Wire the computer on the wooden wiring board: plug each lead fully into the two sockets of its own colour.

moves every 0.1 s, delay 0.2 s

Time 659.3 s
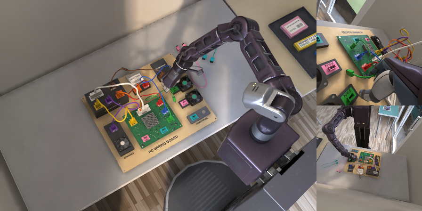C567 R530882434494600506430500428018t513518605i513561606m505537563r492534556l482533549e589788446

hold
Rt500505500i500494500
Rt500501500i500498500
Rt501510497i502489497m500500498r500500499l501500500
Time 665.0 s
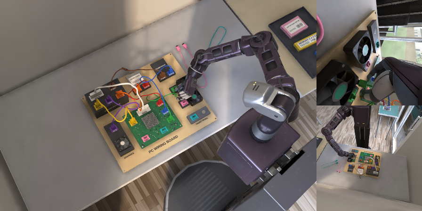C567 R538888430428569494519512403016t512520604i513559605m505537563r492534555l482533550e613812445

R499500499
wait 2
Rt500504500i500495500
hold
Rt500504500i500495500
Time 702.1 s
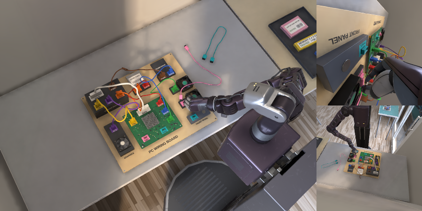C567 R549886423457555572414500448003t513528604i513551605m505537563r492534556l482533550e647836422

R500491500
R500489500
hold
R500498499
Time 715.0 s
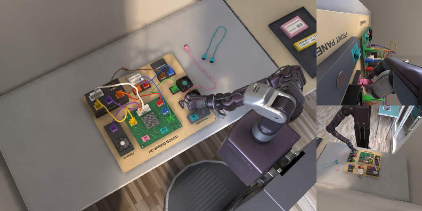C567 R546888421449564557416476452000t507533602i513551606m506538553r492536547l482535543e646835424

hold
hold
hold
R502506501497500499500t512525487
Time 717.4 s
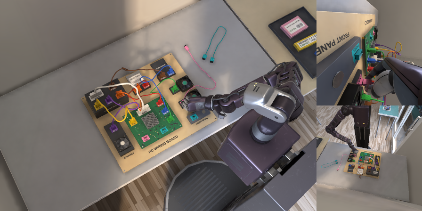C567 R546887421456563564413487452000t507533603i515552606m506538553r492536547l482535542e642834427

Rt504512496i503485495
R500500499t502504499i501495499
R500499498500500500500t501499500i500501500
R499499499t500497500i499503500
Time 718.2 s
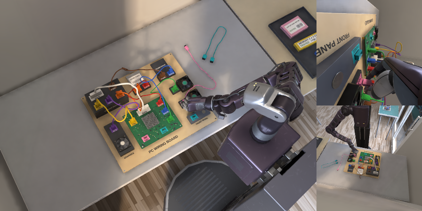C567 R546887421456562565413488452006t507528603i512556606m506538553r492536547l482535542e642834426

R499490499510499503500r500500503l500499502
R499494499507499502500t502500500i501499500m500500506r500501503
Ri500499500r500500502l501500501
Rm500500502r500500502
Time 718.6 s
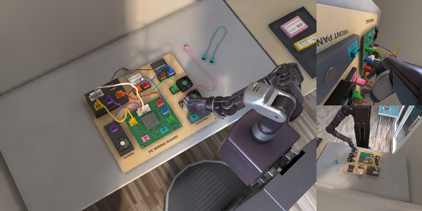C567 R546883421452552571414491449015t511521604i512560606m506537558r492534552l482533547e643834425

Ri500499500m500500501
Rt500504501i500494500r500499502l500500503
R499501501
R499502503t500504500i500494500r500499501l500500502
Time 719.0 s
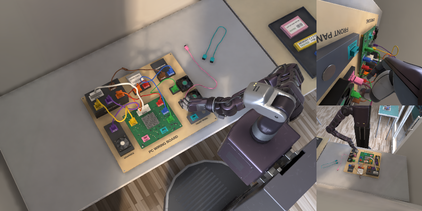C567 R546882421452550572415491449013t512521604i513558606m506537562r492535555l482533548e644835425

Rt500506500i501493500
Rt500506500i501493500
Rt500505500i501493500
Rt500506499i501493499
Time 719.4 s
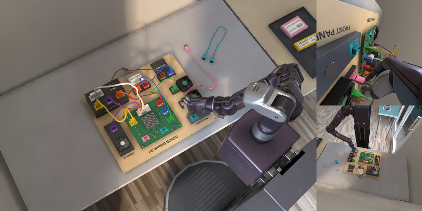C567 R546883422452550572415491449003t513528605i513549606m506537562r492534556l482533550e644835425

Rt500506500
Rt500505500i501494499
Rt500505500i501494499
Rt500507499
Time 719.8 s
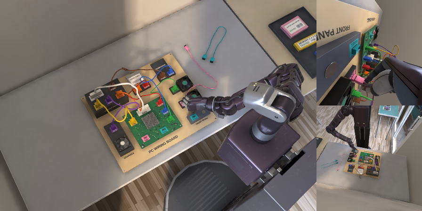C567 R546883422452550572415491449000t513533605i514545606m506537562r492534556l482533550e644835425

Rt500508499i500497499
Rt500507498i501493498
Rt501510496i502488496m500500498r500500498l500500498
Rt501511496i502486495m500500497
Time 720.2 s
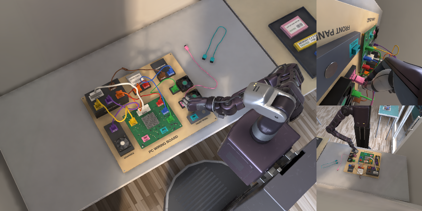C567 R546883422452550572415491449000t512535606i513547606m506537562r492534556l482533550e644835425

Rt501510497i502488496r500500497l501500498
Rm500500497l501500498
Rm500500497r500500498
R499500499r500500498l500500498
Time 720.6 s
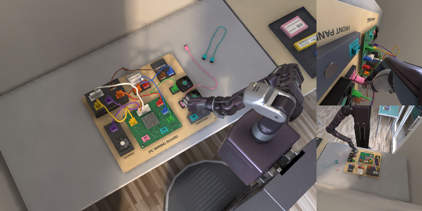C567 R546883422452550572415491449000t513536605i514544606m506537559r492534553l482533548e644835425

R499500498m500500498r500500498
R498500498m500501498r500500498l500501498
R498501498r500501498
hold
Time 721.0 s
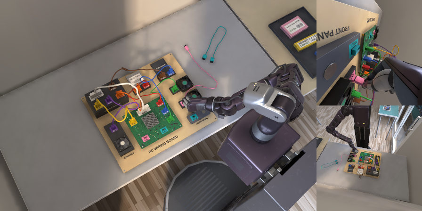C567 R546883422452550572415491449000t513535605i514544606m506537556r492534551l482533546e644835425

Rl500501499
R500501499t500511496i502487495r499501499
Rt500513496i502486495m500500499l500501499
Rt501515495i503484494m500500498r500501498
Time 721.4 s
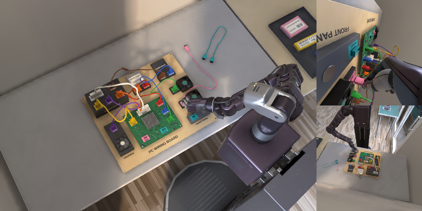C567 R546883421452550572415491449000t513536605i514544606m506538555r492535549l482534544e643835425

Rt501516494i503483493l500500499
Rt502518493i504481492l500500499
R500503500499500501500r500501499
R500504501498500501500e500500501
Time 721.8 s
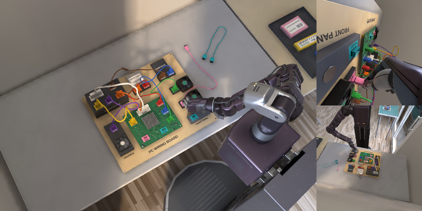C567 R546883421452550572415491449000t513536605i514544606m506538553r492536548l482535543e643835425

R501506501498500501500e500499501
R501506501498500500500e501500500
R500506500498500500500e501501498
hold
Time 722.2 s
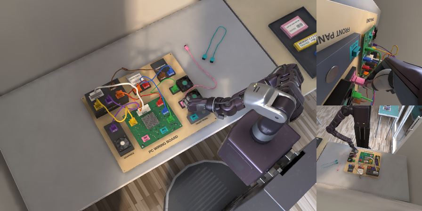C567 R546883421451550571415488449000t512536605i514544606m506538553r492536547l482535543e643835425

hold
hold
R500506501
R501508501498500500500t502517493
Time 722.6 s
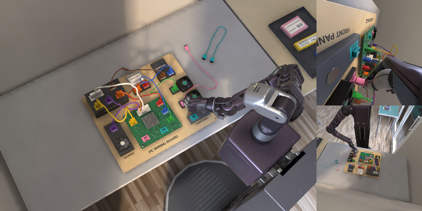C567 R546883421450550571415487449000t512537605i514544606m506538553r492536547l482535543e644835425

R501509501497500500500
R501509501
R501509501498500499500
hold
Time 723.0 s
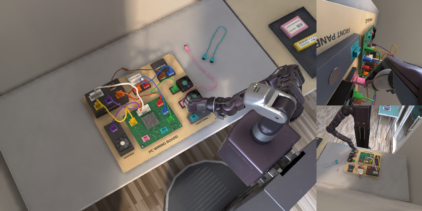C567 R546884421449551570415485449000t510538604i514545606m506538553r492536547l482535543e644835425

hold
hold
hold
R500505501
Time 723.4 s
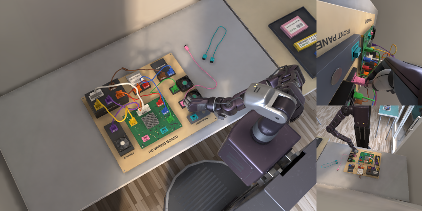C567 R546884421449551569415484449000t510539604i514545606m506538553r492536547l482535543e645835424

R500502500
R500499500
R500497499
hold
hold
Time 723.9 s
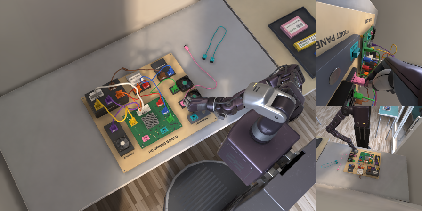C567 R546884421450552569415485449000t510538604i514544606m506538553r492536547l482535543e645834425

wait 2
Rt503508497i502488495m500500502r500499501l500500501
Rt503493500i500503499m500497504r500499502l500499503
Rt502483500i498515500m500499508r500498507l501497505
Rt502481500i499515499m500500507l501498506
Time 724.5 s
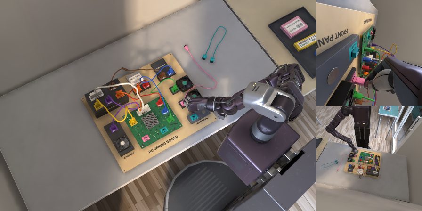C567 R546884421450553569415485449000t510538604i514545606m506538554r492536548l482535543e645834425

Rt502483499i499515499m500499503
Rt501493500i500506500m500500502r500499502
Rt500499500i500501500r500500502
R500499499i500498501
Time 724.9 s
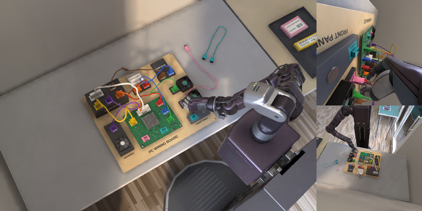C567 R547883421450552569415485449016t513519604i513560605m506536561r492534554l482532549e645834425

R504497493i500498500
R509494486
R513489480
R515484477
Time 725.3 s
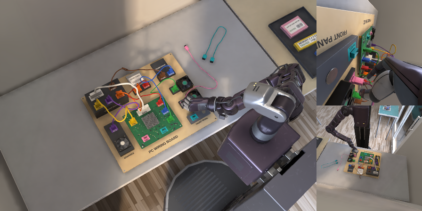C567 R547883420450552569415485449016t513519604i513559605m506536562r492534556l482533550e645834425

R512477481
R508472487
R504475492
R502482495
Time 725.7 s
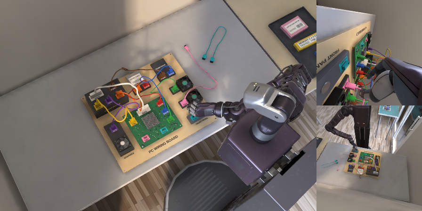C567 R553876412450552569415485449015t513520604i513559605m506536562r492534556l482533550e650832423

R500490497
hold
hold
hold
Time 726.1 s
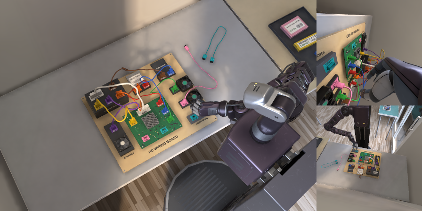C567 R555868410450552569415485449015t513520604i513559605m506536562r492534556l482533550e652830424

R499489500499501502500t500502500i500498500e500495504
R499480501497503505500t500507499i501493499m500500499r500500498l500500499
R499483504492508511500t500502500i500498500m499500500r500499500l500501500
R499492506488513517500t500506499i500495499m500500499r500500499l500500499
